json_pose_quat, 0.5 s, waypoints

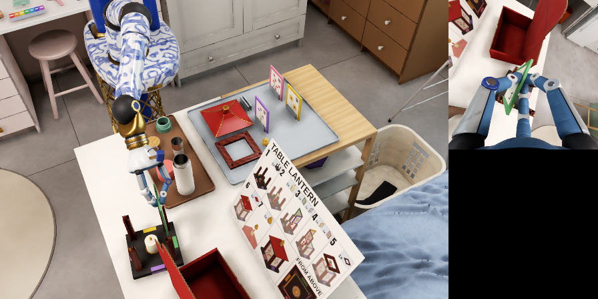R 832 -152 245, 71 -5 -70, -11 -99 -4, 1, tips 0 -11 147, 5 5 146, -6 5 145. Base. Camera 1513 -243 1195, -60 26 -75, 44 90 -4
{"arm": {"position": [0.832, -0.152, 0.245], "rotation": [0.001, 0.920, -0.059, 0.388], "gripper": 0.001, "thumb": [0.000, -0.011, 0.147], "index": [0.005, 0.005, 0.146], "middle": [-0.006, 0.005, 0.145]}, "base": [0.000, 0.000, 0.000]}

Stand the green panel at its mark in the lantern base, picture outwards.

{"arm": {"position": [0.831, -0.153, 0.237], "gripper": 0.006, "thumb": [0.000, 0.006, 0.137], "index": [-0.013, -0.008, 0.132], "middle": [0.011, -0.007, 0.133]}}
